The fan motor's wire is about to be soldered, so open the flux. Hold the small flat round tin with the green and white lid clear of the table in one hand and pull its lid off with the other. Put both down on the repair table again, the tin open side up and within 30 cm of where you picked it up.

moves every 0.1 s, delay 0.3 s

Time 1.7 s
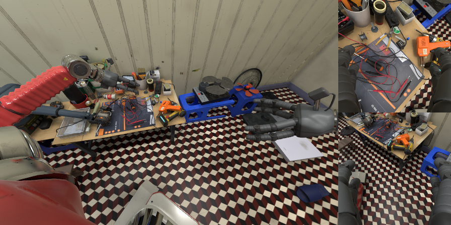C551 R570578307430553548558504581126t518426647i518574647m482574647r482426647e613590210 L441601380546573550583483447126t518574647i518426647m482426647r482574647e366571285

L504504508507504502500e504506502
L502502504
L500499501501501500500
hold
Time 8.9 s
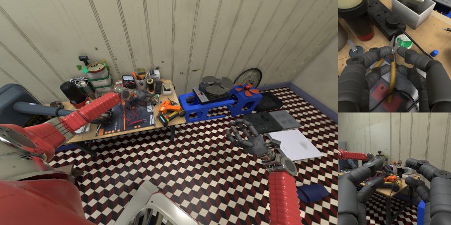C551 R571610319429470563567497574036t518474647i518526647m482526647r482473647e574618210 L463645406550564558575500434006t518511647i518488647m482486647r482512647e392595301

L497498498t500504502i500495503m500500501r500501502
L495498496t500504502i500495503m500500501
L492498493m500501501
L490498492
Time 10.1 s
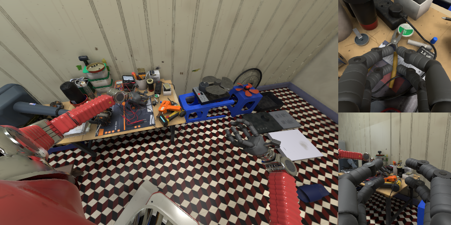C551 R571610319429470563567497574036t518474647i518526647m482526647r482473647e574618210 L456645400551564558575500434005t518511647i518490647m482489647r482512647e385592297

L500486499t500511500i500488500m500489500r500512500
L500486500t500510500i500489500m500491501r500510501
L500491500t500506500m500494500
Lm500497500
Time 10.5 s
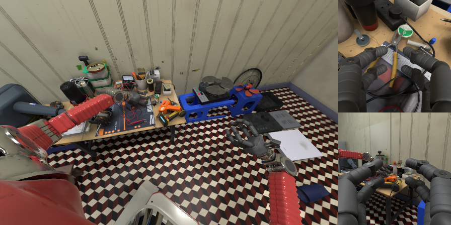C551 R571610319429470563567497574036t518474647i518526647m482526647r482473647e574618210 L456643400551564558575500434028t518522647i518479647m482477646r482522646e384591296

Lr500501500
hold
L501498501t500497500i500504500m500503500r500496500
L504499503t500493500i500507500m500506500r500493500
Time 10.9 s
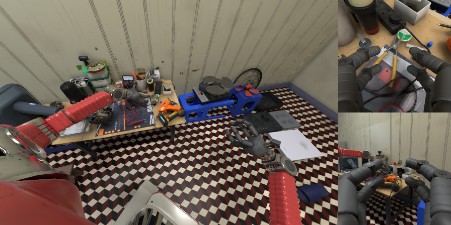C551 R571610319429470563567497574036t518474647i518526647m482526647r482473647e574618210 L456639400550564558575500434047t518532647i518468647m482468647r482532647e383589297

L506499505t500490500i500510500m500509500r500490500
L507500506t500495500i500506500m500505500r500494500
L507501506t500495500i500506500m500505500r500494500
L505504505t500499500i500502500m500501500r500498500
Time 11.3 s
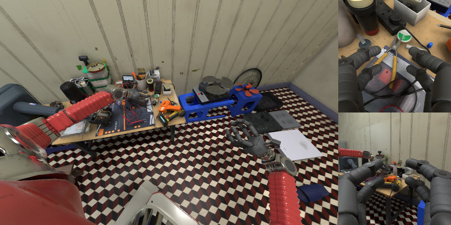C551 R571610319429470563567497574036t518474647i518526647m482526647r482473647e574618210 L457639401551564558575500434042t518529647i518471647m482470647r482529647e384590297

L503506503t500493498i500509497m500509498r500491497
L502507500t500498500i500502500m500502500r500499500
L500506500t500498499i500504499m500503499r500496499
L500505500t500502501i500498501m500499501r500503501
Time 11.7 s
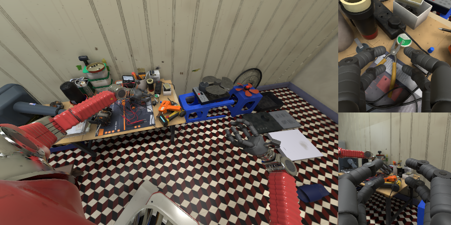C551 R571610319429470563567497574036t518474647i518526647m482526647r482473647e574618210 L459641403551564558575500434027t518522647i518478647m482477647r482521647e387591300

L500503500
hold
hold
Lt500499500i500501500m500501500r500499500
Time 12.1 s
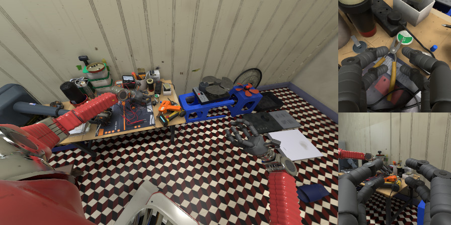C551 R571610319429470563567497574036t518474647i518526647m482526647r482473647e574618210 L460644404551564558575500434021t518519646i518482646m482481646r482518646e389593300

Lt500495500i500504500m500504500r500496500
Lm500505500
Lt500495500i500504500m500505500r500496500
Lt500495500i500504500m500505500r500496500
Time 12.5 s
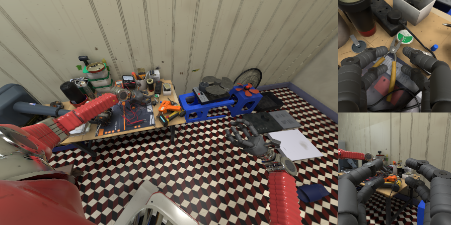C551 R571610319429470563567497574036t518474647i518526647m482526647r482473647e574618210 L460645404551564558575500434023t518520647i518481646m482480647r482520646e389593300

Lt500495500i500504500m500505500r500496500
Lt500495500i500504500m500505500r500496500
Lt500495500i500505500m500505500r500495500
Lt500495500i500505500m500501500r500495500
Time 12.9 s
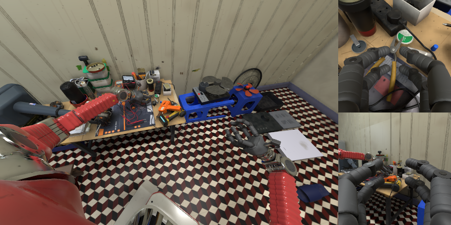C551 R571610319429470563567497574036t518474647i518526647m482526647r482473647e574618210 L460645404551564558575500434012t518514647i518485646m482485647r482515646e389593300

Lt500495500i500505500m500499500r500495500
Li500505500r500501500
Lt500498499i500503499m500506498r500496498
Lt500494496i500509495m500513495r500490495
